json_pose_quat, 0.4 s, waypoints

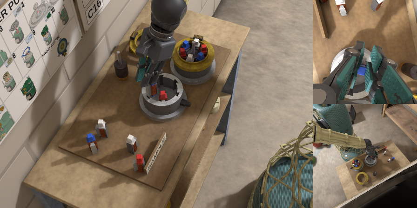R 672 1 176, 26 24 -94, 69 -72 1, 13. Camera 489 718 1105, 13 -56 -82, -99 -15 -5
{"arm": {"position": [0.672, 0.001, 0.176], "rotation": [0.062, -0.913, -0.368, -0.168], "gripper": 0.013}}

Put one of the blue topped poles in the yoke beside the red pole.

{"arm": {"position": [0.672, 0.001, 0.149], "rotation": [0.064, -0.911, -0.371, -0.166], "gripper": 0.008}}
